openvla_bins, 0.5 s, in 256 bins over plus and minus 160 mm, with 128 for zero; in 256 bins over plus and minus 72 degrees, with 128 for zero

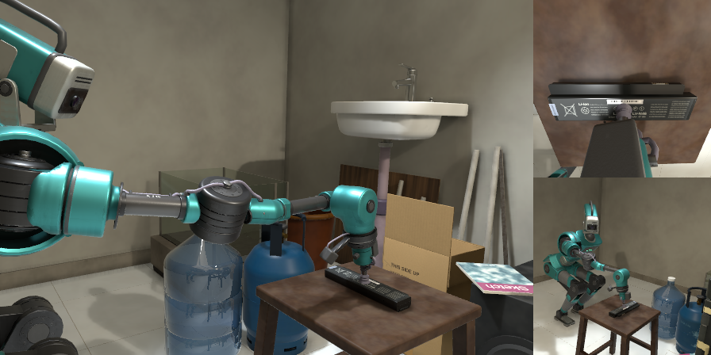R 211 227 926, 16 95 28, 74 7 -66, 0. Camera 836, 2 -99 -15

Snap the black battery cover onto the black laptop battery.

128 129 128 128 128 128 0
